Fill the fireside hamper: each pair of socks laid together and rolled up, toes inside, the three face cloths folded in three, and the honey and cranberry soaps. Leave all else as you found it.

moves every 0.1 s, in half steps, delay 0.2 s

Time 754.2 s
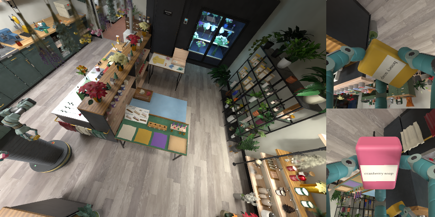C555 R180834298538589525488477597053t500463646i530515645m471516646e148823228 L219827341528589465540522589052t500536646i529484646m470484646e181797425

B547499500
B548499500
Rt501516495i486488494m508492497 B549500500
B550500500
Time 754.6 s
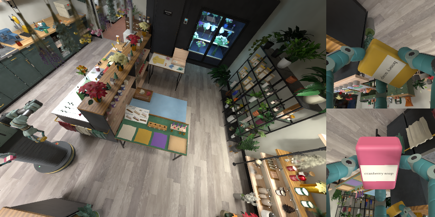C555 R198834294538589525488478597053t500463646i530515645m471516646e166823224 L237827338529589465540522589052t500536646i529484646m470484646e199797422

B551499500
B552499499
B553500499
B555500500
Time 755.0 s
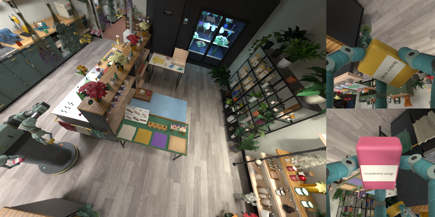C555 R218834290538589525488478597053t500463646i530516645m471516646e186823220 L257827333528589465540522589052t500536646i529484646m470484646e219797417

B556500500
B556499500
B556499500
B557499500
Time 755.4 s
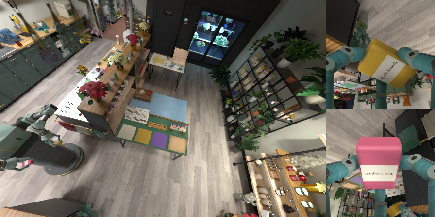C555 R240834286538589525488478597053t500463646i530516645m471516646e208823216 L279827329529589465540522589052t500536646i529484646m470484646e241797413

B558500500
B559500500
B559500500
B559499499
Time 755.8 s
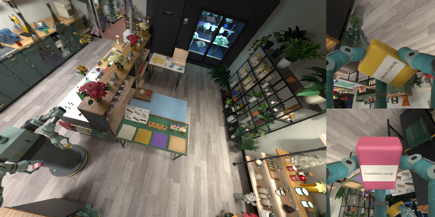C555 R262834281538589525488477597053t500463646i530516645m471516646e231823211 L301827324528589465540522589052t500536646i529484646m470484646e264797408

B559499499
B559500500
B559500500
B560500500
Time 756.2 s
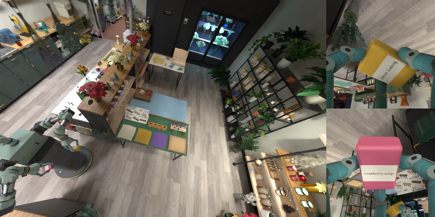C555 R287834276538589525488478597053t500463646i530516645m471516646e254823206 L326827319528589465540523589052t500536646i529484646m470484646e288797403

B560499500
B559499500
B559499500
B559500500
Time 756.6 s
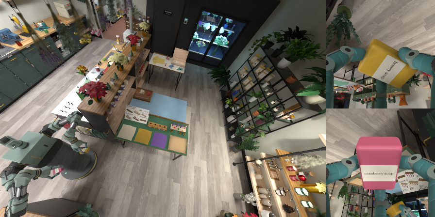C555 R310834271538589525488478597053t500463646i530516645m471516646e278823201 L349827314528589465540522589052t500536646i529484646m470484646e312797398

B559500500
B558500499
B557499499
B556499500
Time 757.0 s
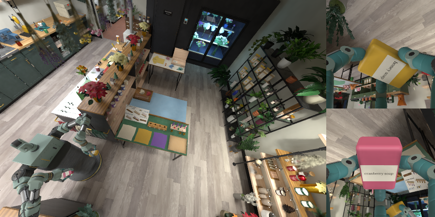C555 R334834266538589525488477597053t500463646i530516645m471516646e302823196 L373827309528589465540522589052t500536646i529484646m470484646e336797393

B556499500
B555500500
B554500500
B554500500
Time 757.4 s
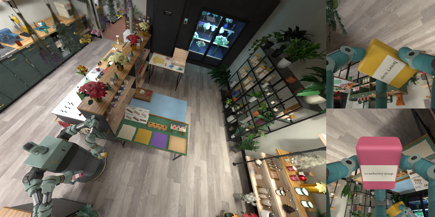C555 R357834261538589525489478597053t500463646i530516645m471516646e325823191 L396827304528589465540522589052t500536646i529484646m470484646e358797389

B553500500
B552500500
B550499500
B549499499
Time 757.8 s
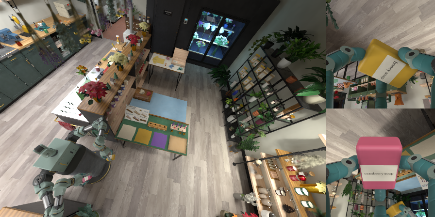C555 R378834257538589525489478597053t500463646i530516645m471516646e346823187 L418827300528589465540522589052t500536646i529484646m470484646e380797384

B548499500
B547500500
B545500500
B543500499
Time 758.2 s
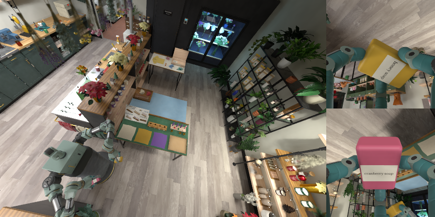C555 R398834252538589525489477597053t500463646i530516645m471516646e366823182 L438827295528589465540522589052t500536646i529484646m470484646e400797380

B542500500
B541500500
B539499500
B538499500
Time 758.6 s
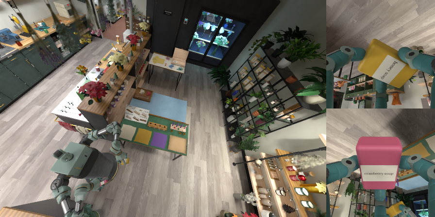C555 R416834249538589525489477597053t500463646i530516645m471516646e384823179 L455827292528589465540522589052t500536646i529484646m470484646e418797376

B536500500
B534500500
B532500500
B530500500
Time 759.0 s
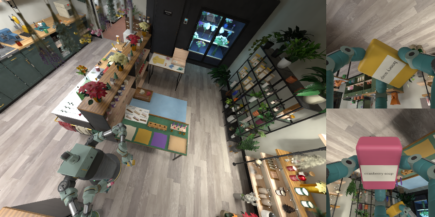C555 R431834245538589525489477597053t500463646i530516645m471516646e399823176 L471827288528589465540522589052t500536646i529484646m470484646e433797373

B529500500
B527499500
B525499500
B522500499
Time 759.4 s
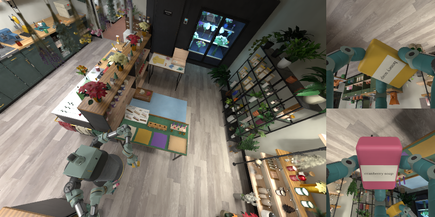C555 R444834243538589525489478597053t500463646i530516645m471516646e411823173 L483827286528589465540522589052t500536646i529484646m470484646e446797370

B520500500
B519500500
B517500500
B515500500
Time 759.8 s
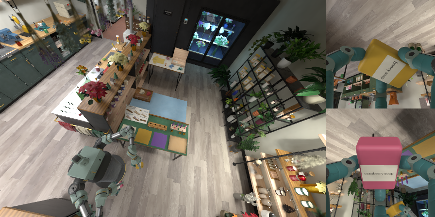C555 R453835241538589525489477597053t500463646i530516645m471516646e420823171 L492827283528589465540522589052t500536646i529484646m470484646e455797368

B512500500
B510500500
B508500500
B506500500
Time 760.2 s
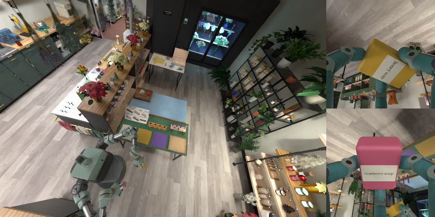C555 R459834240538589525489478597053t500463646i530516645m471516646e427823170 L499827283528589465540523589052t500536646i529484646m470484646e461797367

B504500500
hold
B501500500
B502500500
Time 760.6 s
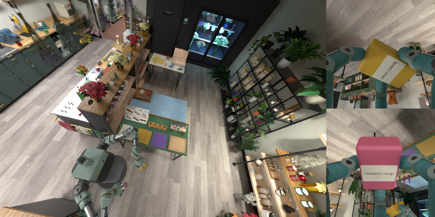C555 R462834239538589525489477597053t500463646i530516645m471516646e429823169 L501827282528589465540522589052t500536646i529484646m470484646e464797367

B505500500
B508500500
B510500500
B512500500
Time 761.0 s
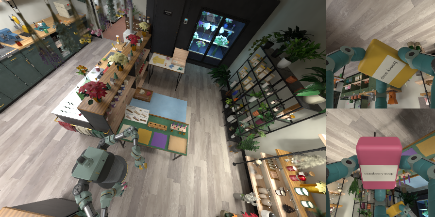C555 R462834239538589525489478597053t500463646i530516645m471516646e430823169 L501827282528589464540522589052t500536646i529484646m470484646e465797366

B515500500
B517500500
B519500500
B521500501
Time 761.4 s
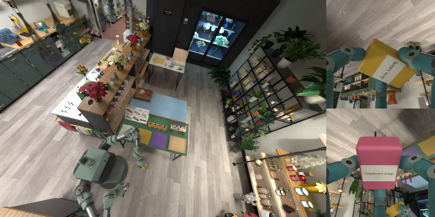C555 R467834238538589525489477597053t500463646i530516645m471516646e435823168 L506827281528589465540522589052t500536646i529484646m470484646e470798365

B523500501
B525500500
B527501500
B529501500
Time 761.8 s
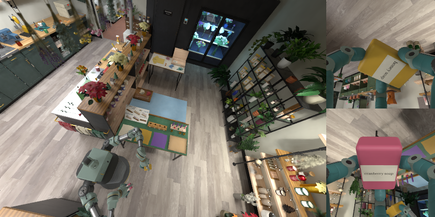C555 R476834236538589525489478597053t500463646i530516645m471516646e444823167 L515827279528589465540522589052t500536646i529484646m470484646e478797364

B531500501
B534500501
B536500501
B537500500
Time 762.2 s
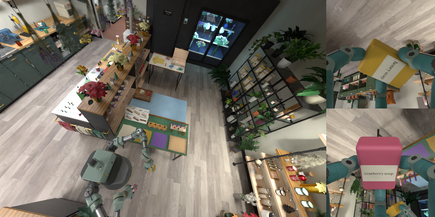C555 R486834235538589525489478597053t500463646i530516645m471516646e455823164 L525827278528589465540522589052t500536646i529484646m470484646e489797362

B539500500
B541501500
B542501501
B543500501
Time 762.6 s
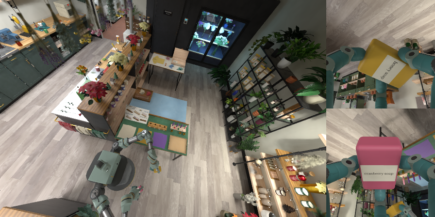C555 R502834232538589525488477597053t500463646i530516645m471516646e470823162 L541827275528589465540522589052t500536646i529484646m470484646e504797359

B545500501
B547500500
B548501500
B550501501
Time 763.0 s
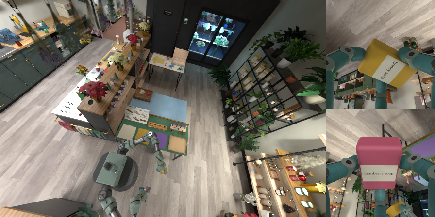C555 R520834229538589525488478597053t500463646i530516645m471516646e488823158 L559827272529589465540523589052t500536646i529484646m470484646e521797356

B551501501
B552500501
B553500500
B554500501
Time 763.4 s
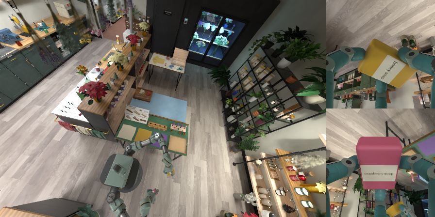C555 R540834225538589525488477597053t500463646i530516645m471516646e508823155 L579827268529589465540522589052t500536646i529484646m470484646e541797352

B555501501
B556501501
Lt499484495i490507496m515514493 B557500500
B557500501
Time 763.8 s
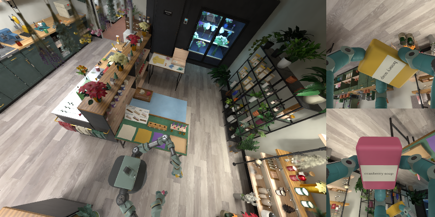C555 R562834221537589526488477597053t500463646i530516645m471516646e530823151 L600827264529589465540522589052t500536646i529484646m470484646e563797349

B557500501
B558501501
B559501500
B559501501
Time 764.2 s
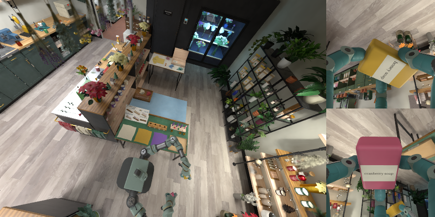C555 R585834217537589526488477597053t500463646i530516645m471516646e553823147 L624827261529589465539522589053t500536646i529485646m470484646e585797345

B559500501
B559500501
B559500500
B559501501
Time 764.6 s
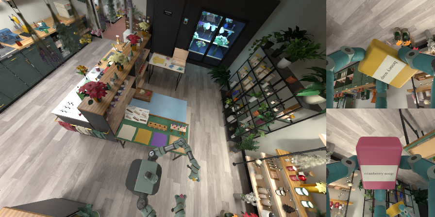C555 R609834213537589526487478597053t500463646i530516645m471516646e577823143 L647827257529589465539522589053t500536646i529485646m470484646e609797341

B559501501
B559501501
B558500500
B558500501
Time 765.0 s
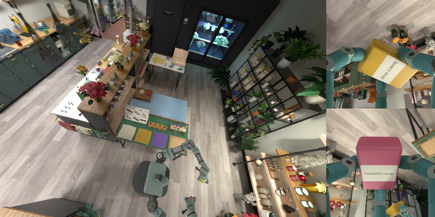C555 R633834209537589526487477597053t500463646i530516645m471516646e601823139 L671827252529589465539522589053t500536646i529485646m470484646e633797337

B558500501
B557501501
B556501500
B555501501
